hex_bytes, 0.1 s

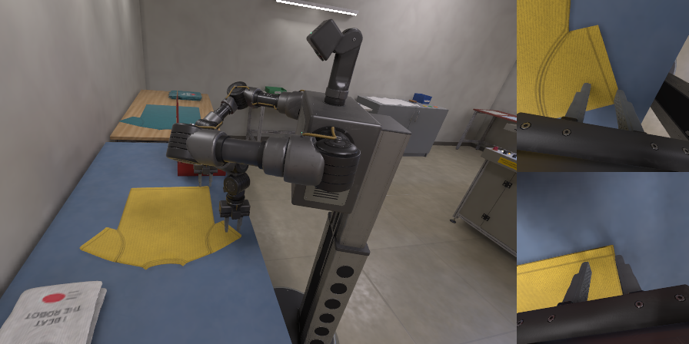R -183 682 1117, 0 100 0, 97 0 24, 37. L -20 682 806, 0 100 0, 97 0 24, 37. Base. Camera 714, 6 46 88, 99 -12 0

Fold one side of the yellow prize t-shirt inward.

8067F981E800800800A977F4800820800800800A97800800800
